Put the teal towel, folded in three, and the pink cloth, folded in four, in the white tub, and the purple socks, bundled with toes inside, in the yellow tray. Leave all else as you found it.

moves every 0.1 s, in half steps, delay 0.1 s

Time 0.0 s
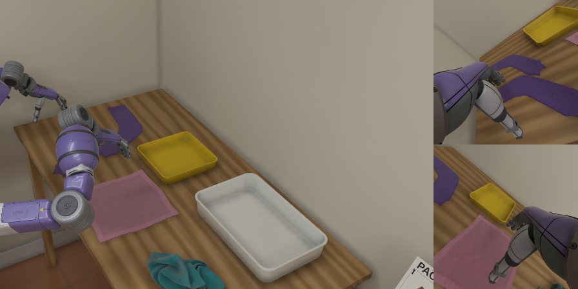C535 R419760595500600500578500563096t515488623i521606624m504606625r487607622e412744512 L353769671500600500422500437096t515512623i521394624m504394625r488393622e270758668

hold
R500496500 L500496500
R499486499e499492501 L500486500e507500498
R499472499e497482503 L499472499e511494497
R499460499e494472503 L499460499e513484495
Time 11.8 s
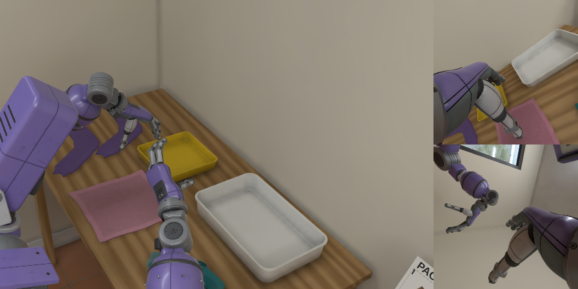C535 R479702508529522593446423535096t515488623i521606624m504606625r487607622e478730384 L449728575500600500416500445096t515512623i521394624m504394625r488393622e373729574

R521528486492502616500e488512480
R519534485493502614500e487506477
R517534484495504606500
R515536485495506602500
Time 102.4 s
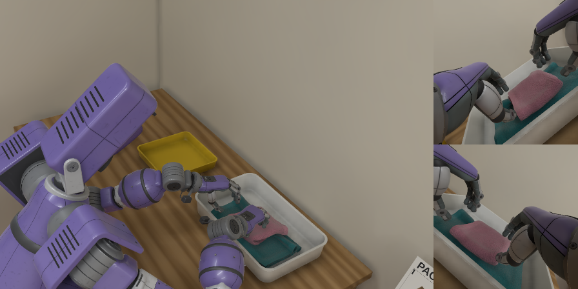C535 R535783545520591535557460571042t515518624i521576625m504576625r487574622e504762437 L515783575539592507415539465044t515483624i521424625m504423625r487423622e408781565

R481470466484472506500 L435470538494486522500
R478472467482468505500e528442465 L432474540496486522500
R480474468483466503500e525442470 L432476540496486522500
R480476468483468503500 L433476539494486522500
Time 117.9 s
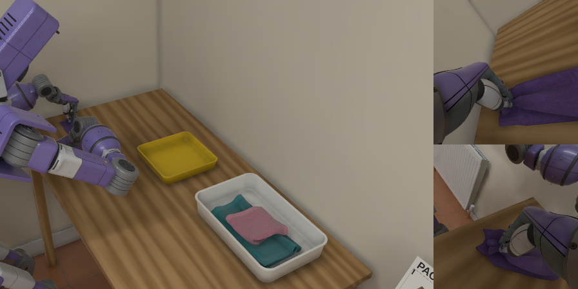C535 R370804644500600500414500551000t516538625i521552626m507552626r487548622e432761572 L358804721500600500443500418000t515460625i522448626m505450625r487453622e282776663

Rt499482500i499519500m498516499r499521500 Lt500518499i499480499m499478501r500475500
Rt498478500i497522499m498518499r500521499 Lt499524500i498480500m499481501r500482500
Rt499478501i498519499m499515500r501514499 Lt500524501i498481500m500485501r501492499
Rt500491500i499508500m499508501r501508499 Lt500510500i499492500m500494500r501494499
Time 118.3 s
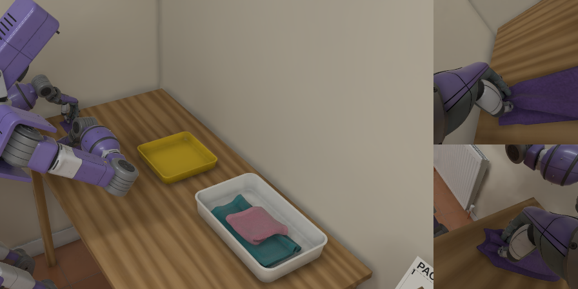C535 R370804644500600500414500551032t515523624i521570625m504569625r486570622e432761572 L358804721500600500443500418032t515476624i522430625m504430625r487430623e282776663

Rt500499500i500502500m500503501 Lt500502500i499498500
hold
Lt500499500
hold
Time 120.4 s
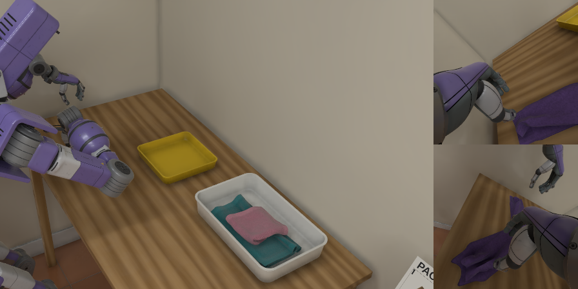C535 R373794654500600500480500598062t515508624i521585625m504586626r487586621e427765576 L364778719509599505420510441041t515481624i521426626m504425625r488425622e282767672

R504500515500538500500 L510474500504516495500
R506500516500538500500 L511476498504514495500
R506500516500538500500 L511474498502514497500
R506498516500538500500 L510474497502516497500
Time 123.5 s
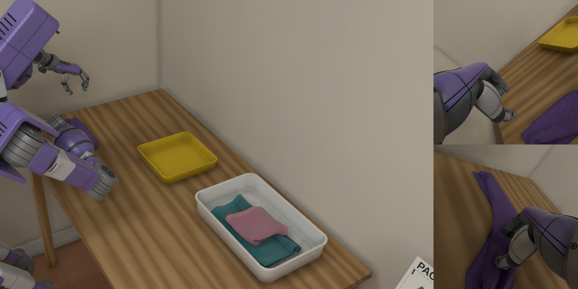C535 R374806661500600500535500594047t515515624i521576625m504577625r487576621e414774582 L368767718516598507410517461041t515481624i521426626m504425625r488425622e284763677

Rt500505500i500495500m500495500r500495500
Ri500495500m500495500r500495500
Rt501505500i500495500m500495500r500495500
Rt501505500i500495500m500495500r500495500
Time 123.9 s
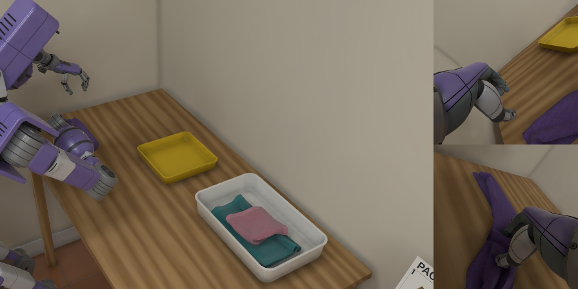C535 R374806661500600500535500594039t514517624i521571625m504572625r487570621e414774582 L368767718516598507410517461041t515481624i521426626m504425625r488425622e284763677

Rt501505500i500495500m500495500r500495500
Rt500505500i500495500m500495500r500496500
Rt500506500i500495500m500495500r500495500
Rt500506500i500495500m500495500r500495500
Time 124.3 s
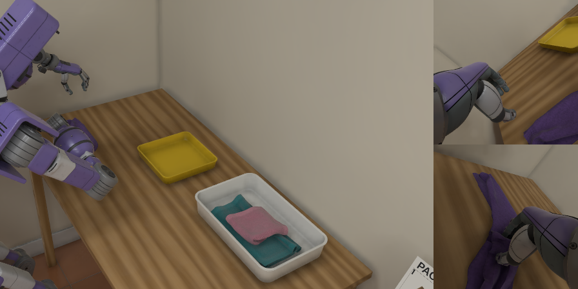C535 R374806661500600500535500594029t515522625i521566626m504565625r487563621e414774582 L368767718516598507410517461041t515481624i521426626m504425625r488425622e284763677

Rt500506500i500495500m500495500r500495500
Rt500507500i500494500m500495500r500495500
Rt500507500i500494500m500495500r500495500
Rt500508500i500494500m500495500r500495500
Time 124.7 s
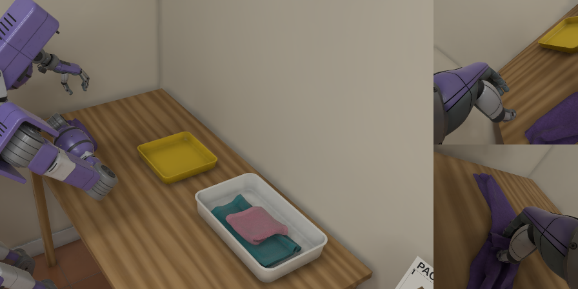C535 R374806661500600500535500594019t515527625i521560626m504561625r487558621e414774582 L368767718516598507410517461041t515481624i521426626m504425625r488425622e284763677

Rt500508499i500493499m500495500r500495500
Rt500509499i500493499m500495500r500495500
Rt500509499i500493500m500495500r500495500
Rm500495500r500495500
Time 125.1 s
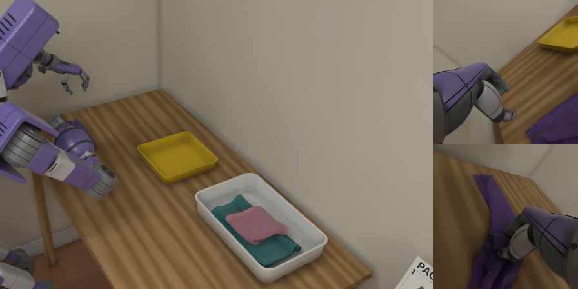C535 R374806661500600500535500594009t515532625i521555626m504556626r487552622e414774582 L368767718516598507410517461041t515481624i521426626m504425625r488425622e284763677

Rt500502499i500493499m500494500r500495500
Ri500493498m500493499
Rm500493499
Rt501514497i499493498m501497498
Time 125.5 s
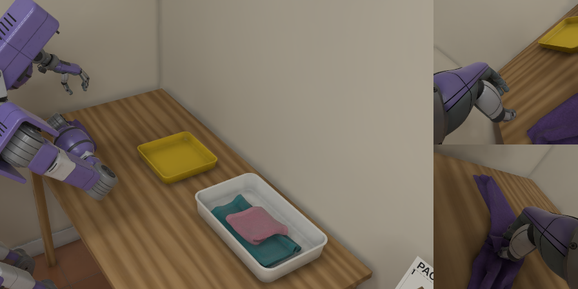C535 R374806661500600500535500594005t515531625i521550626m504552626r487548622e414774582 L368767718516598507410517461041t515481624i521426626m504425625r488425622e284763677

Rt503529490i498486494m501494496
Rt505542481i497479489m501490493
Rt506544478i497476488m501488493
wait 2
Ri497475487m501487493
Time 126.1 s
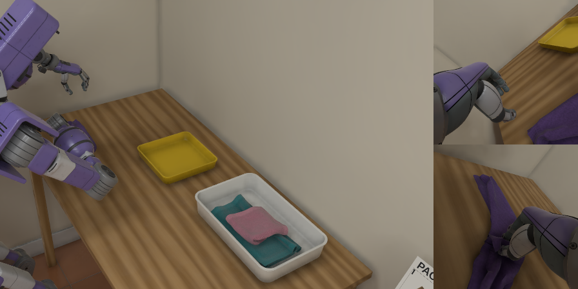C535 R374806661500600500535500594003t515533625i521550626m505552626r487548622e414774582 L368767718516598507410517461041t515481624i521426626m504425625r488425622e284763677

R500504500t505543478
R502492504
R503474510
R506446516
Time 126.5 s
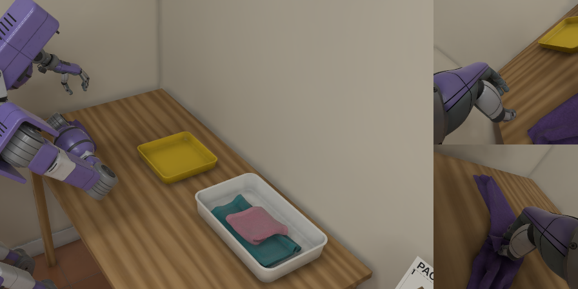C535 R374804662500600500536500593003t516533625i521550626m509552626r487548622e414773583 L368767718516598507410517461041t515481624i521426626m504425625r488425622e284763677

R508420523
R509408529e507456549
R512400531e507448552
R518404523501502498500e518438543
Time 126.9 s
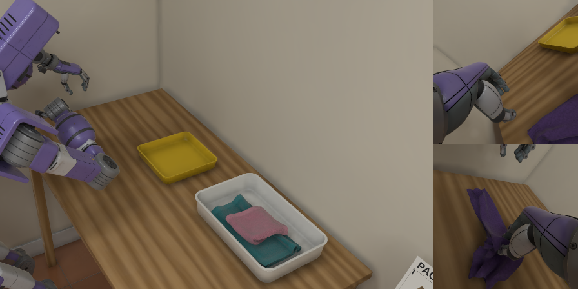C535 R377784668500600500536500593003t516533625i521550626m509552626r487548622e415764593 L368767718516598507410517461041t515481624i521426626m504425625r488425622e284763677

R525410510504502498500e539422531
R540420492508504496500e563412508
R556428476509506494500e576408483
R564436462512508494500e577410462
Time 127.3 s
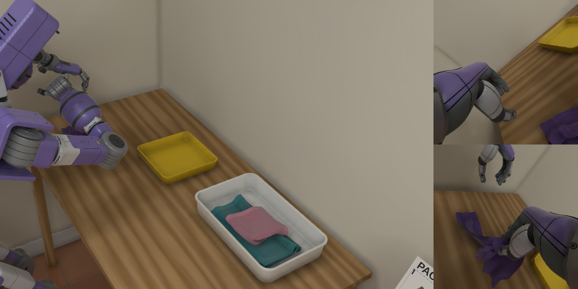C535 R384768668502600504538495592003t516533625i521550626m509552626r487548622e427746595 L368767718516598507410517461041t515481624i521426626m504425625r488425622e284763677

R569436456513510492500e570422447
R571438453513510492500e555450441
R570440454512510494500e543470440
R572440455512510494500e538476436
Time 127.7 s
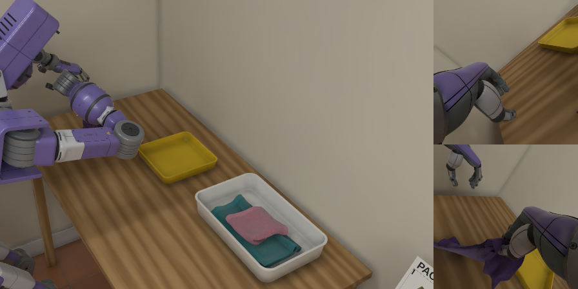C535 R401753658509598515545483588003t515533625i521550626m509552626r487548622e440734582 L368767718516598507410517461041t515481624i521426626m504425625r488425622e284763676

R572438455513510492500e535474434
R573438454514510491500e533474430
R570442454513510492500e527478428
R570440454513510492500e523478428
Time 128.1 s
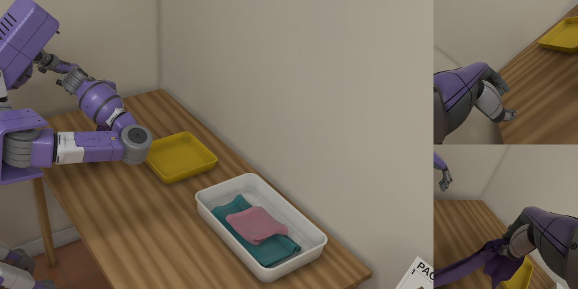C535 R415741649515596523549472583003t515533625i521550626m509552626r487548622e447729567 L368767718516598507410517461041t515481624i521426626m504425625r488425622e284763677

R569440456513510492500e518478427
R568444457513510492500e513482428
R561448463512510494500e508484437
R545462471508506496500e504488454
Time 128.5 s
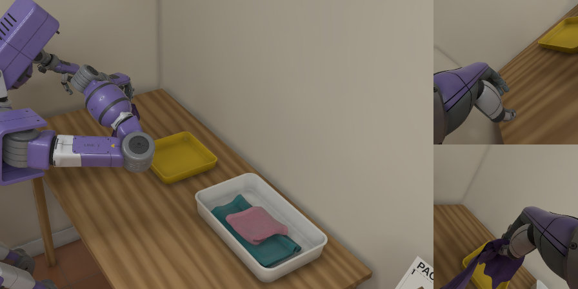C535 R430728640523592531553462576003t515534625i521551626m509553626r487548622e450724552 L368767718516598507410518461041t515481624i521426626m504425625r488425622e284763677

R528476481507504497500e501492468
R514488491
R505496496501502498500
hold
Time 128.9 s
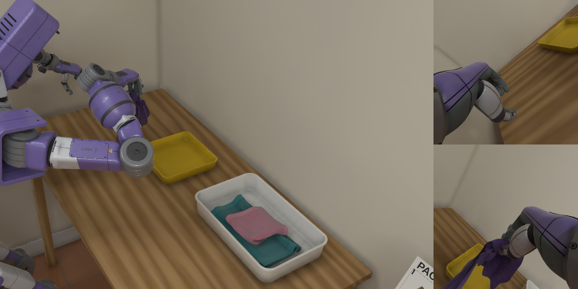C535 R435723636525591534554458573003t514534625i521551626m509553627r487548622e450723547 L368767718516598507410517461041t515481624i521426626m504425625r488425622e284763677

R499500502
hold
hold
hold
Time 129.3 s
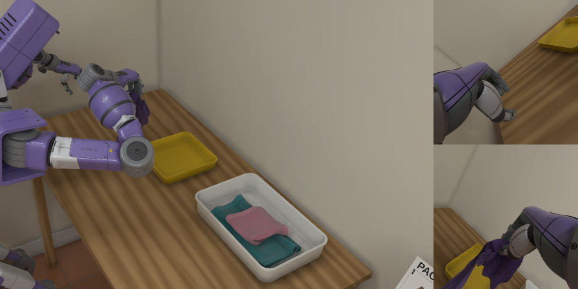C535 R435723636525591534555458572003t514534625i521551626m509553627r487548622e450723547 L368767718516598507410517461041t515481624i521426626m504425625r488425622e284763677

hold
hold
hold
hold
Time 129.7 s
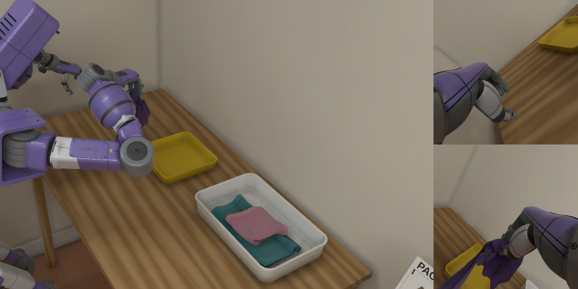C535 R435723636526591534555458572003t514534625i521551626m509553627r487548622e450723547 L368767718516598507410517461041t515481624i521426626m504425625r488425622e284763677

hold
hold
hold
hold
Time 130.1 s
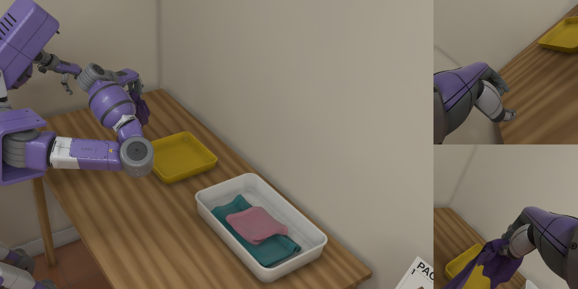C535 R435723637525591534555458572003t514534625i521551626m509553627r487548622e450723547 L368767718516598507410517461041t515481624i521426626m504425625r488425622e284763677

hold
hold
hold
hold
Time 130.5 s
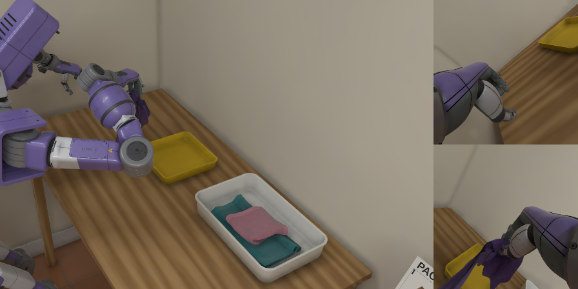C535 R435723637525591534555458572003t514534625i521551626m509553627r487548622e450723547 L368767718516598507410517461041t515481624i521426626m504425625r488425622e284763677

hold
hold
hold
hold
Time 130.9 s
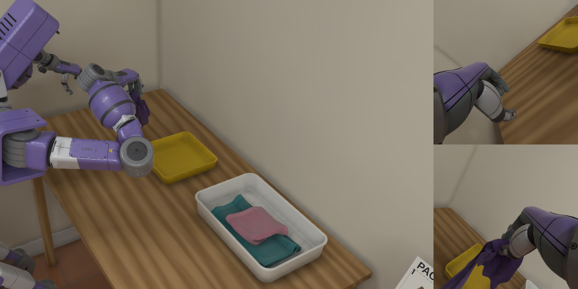C535 R435723637525591534555458572003t514534625i521551626m509553627r487548622e450723547 L368767718516598507410517461041t515481624i521426626m504425625r488425622e284763677

hold
hold
hold
hold
hold
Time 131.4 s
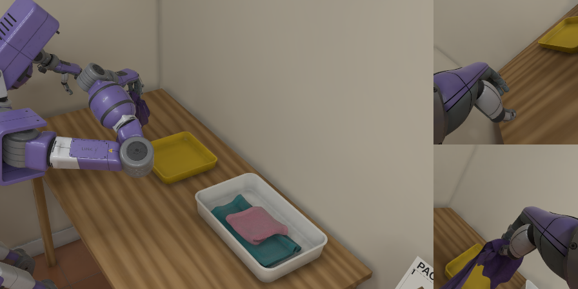C535 R435723637525591534555458572003t514534625i521551626m509553627r487548622e450723547 L368767718516598507410517461041t515481624i521426626m504425625r488425622e284763677

hold
hold
R516504504
R535510510
R560518519 L500500500
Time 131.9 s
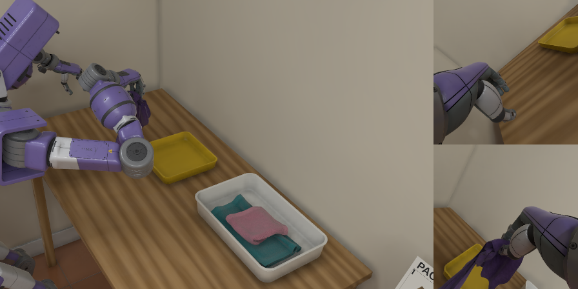C535 R439724638525591534555458572003t514534625i521551626m509553627r487548622e450724546 L368767718516598507410517461041t515481624i521426626m504425625r488425622e284763677

R579522527
R595526532
R603528532
R603528532e498510499
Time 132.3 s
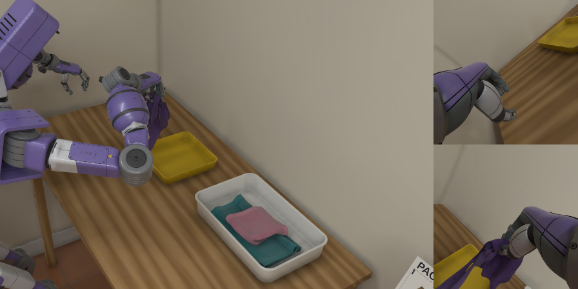C535 R458730644525591533555458573003t514534625i521551626m509553627r487548622e450729544 L368767718516598507410517461041t515481624i521426626m504425625r488425622e284763677

R600528532e499506504
R590530533
R580536533
R555546530
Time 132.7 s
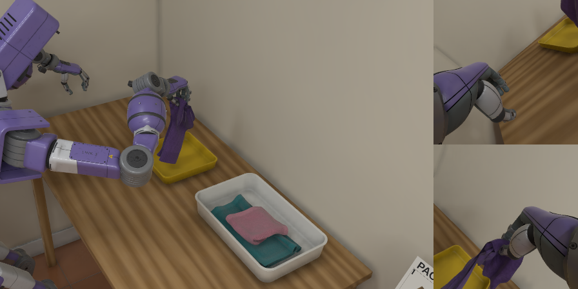C535 R478737651525591533555458573003t514534625i521551626m509553627r487548622e449730547 L368767718516598507410517461041t515481624i521426626m504425625r488425622e284763677

R533554526
R515558528
R508562530
R504564542500500500500
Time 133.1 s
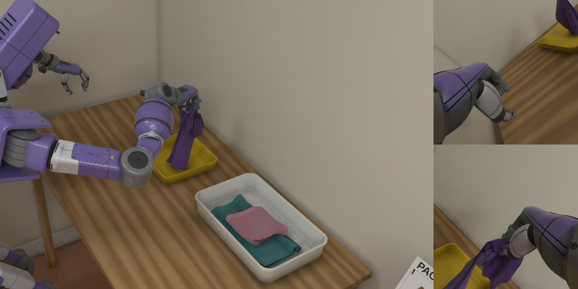C535 R483749657525591533555458572003t514534625i521551626m509553627r487548622e448736551 L368767718516598507410517461041t515481624i521426626m504425625r488425622e284763677

R503562554499500502500
R502560563498500503500
R502556566497500500500e485512566
R500556564497500500500
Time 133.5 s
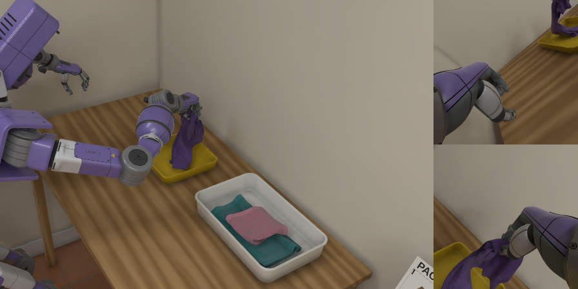C535 R484764672524592531555461574003t514534625i521551626m509553627r487548622e445741563 L368767718516598507410517461041t515481624i521426626m504425625r488425622e284763677

R497558555
R489556522504500498500
R480556490509500494500
R470554459513500489500
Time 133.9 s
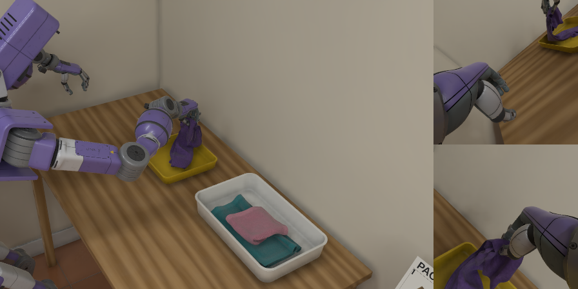C535 R482775676525591533555458573003t514534625i521551626m509553627r487548622e441747568 L368767719516598507410517461041t515481624i521426626m504425625r488425622e284763677

R465554443517500487500
R466552441519500487500
R465552445519500487500
R468548452521500485500e462560436
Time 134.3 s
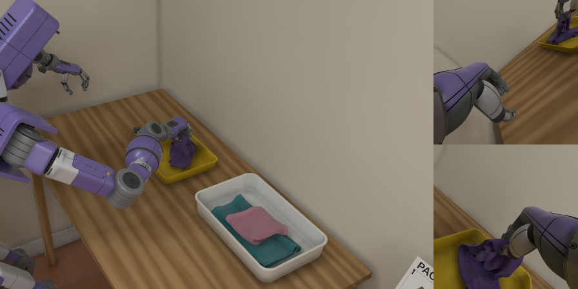C535 R474786664533583545550444566003t514534625i521551626m509553627r487548622e437761551 L368767718516598507410517461041t515481624i521426626m504425625r488425622e284763677

R469550453522500484500e450564439
R471546455522500484500
R472542460518500486500
R479532470514500488500
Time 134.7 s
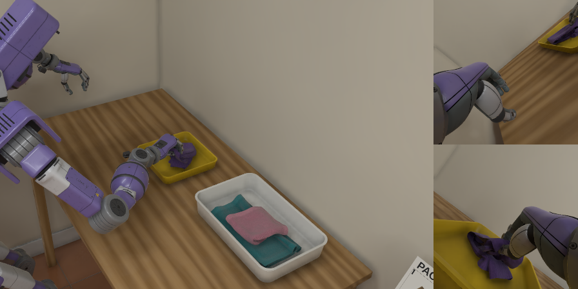C535 R468795655542571556543430557003t514535625i521551626m509554627r487548622e425775540 L368767718516598507410517461041t515481624i521426626m504425625r488425622e284763677

R487524481510500493500
R495512489505500496500
R500504497
hold
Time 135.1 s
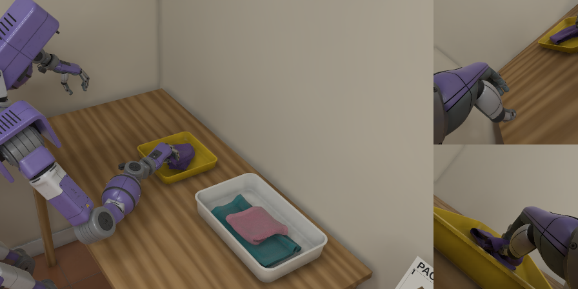C535 R466798652544567560540426554003t514535625i521551626m509554627r487548622e418780537 L368767718516598507410517461041t515481624i521426626m504425625r488425622e284763677

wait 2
Rt506540480i497475487
Rt504529487i498487494m495492494r500505500
Rt502507497i500505500m496505499r500511500
Rt501490500i501516500m497513499r500521500
Rt502486500i501517499m499514498r500515500
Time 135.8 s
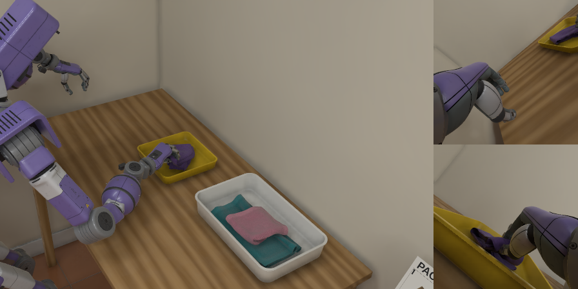C535 R466798652544567560540426554005t514537624i520556627m505558626r487555622e418780537 L368767718516598507410517461041t515481624i521426626m504425625r488425622e284763677

Rt501484500i500517498m498514498r501509499
Rt500492500i500507499m499507499r500506500
Rt500498501i500501500m500502501r500504500
R500498500t500498501i500501501m500502501r500506500
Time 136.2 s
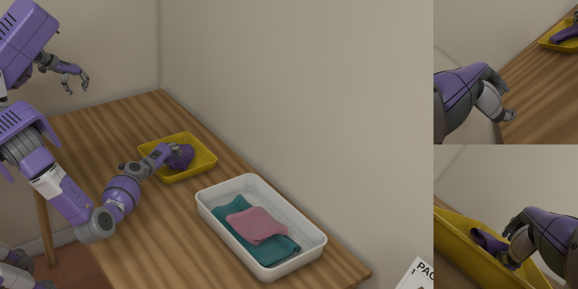C535 R466798652544567560540426553036t515522624i521572625m504572625r487569621e418780537 L368767718516598507410517461041t515481624i521426626m504425625r488425622e284763677

R498486496t500495500i500505500m500505500r500508500
R496470492
R493452483497500500500m500504500
R490438473495500504500
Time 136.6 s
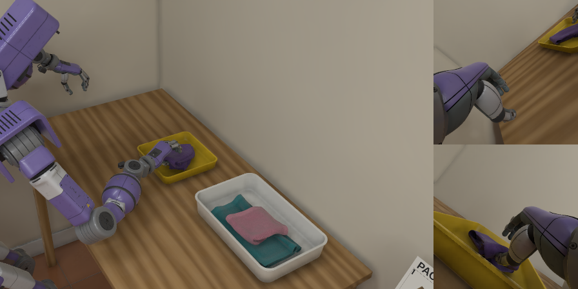C535 R466793651544567560540426554044t515517624i521576625m504576625r487577622e422777534 L368767718516598507410517461041t515481624i521426626m504425625r488425622e284763677

R492438460489498509500
R494446447482496512500
R497456436477496515500
R499462430473496520500e549396442
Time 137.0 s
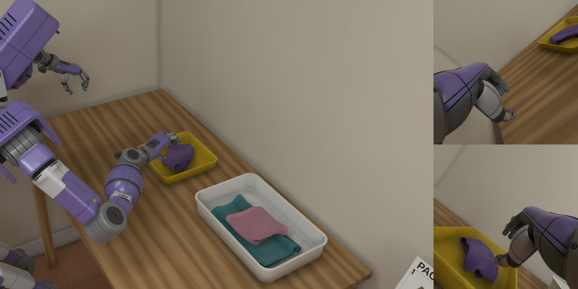C535 R464780639538577551545436563045t515517624i521577625m504577625r487578622e433761523 L368767718516598507410517461041t515481624i521426626m504425625r488425622e284763677

R501466427470494521500e540390445
R501468427470494521500
R501468427470496521500
R500468428470496521500
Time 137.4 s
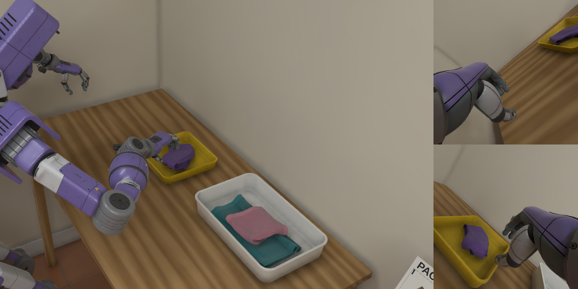C535 R463774624525590536549456575046t515517624i521577625m504577625r487578622e438739512 L368767718516598507410517461041t515481624i521426626m504425625r488425622e284763677

R499468433473496520500
R500472438476496520500
R500480456482496514500
R500486473489496509500
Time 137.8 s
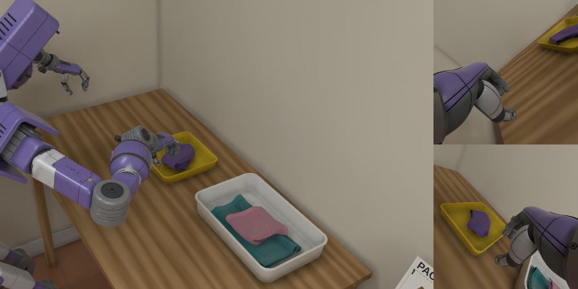C535 R463768609512597519552478583046t515517624i521577625m504577625r487578622e437728505 L368767718516598507410517461041t515481624i521426626m504425625r488425622e284763677

R499494487
R501498496497500500500
hold
hold
